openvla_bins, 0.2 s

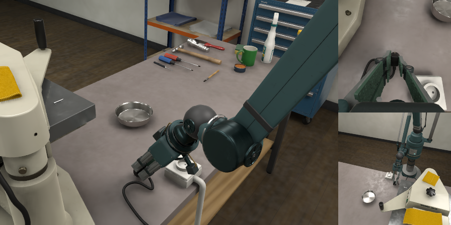R -75 168 991, -50 48 72, 61 -40 68, 22. Camera 739, 5 -84 -54

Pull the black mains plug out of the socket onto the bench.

128 129 129 129 128 128 72
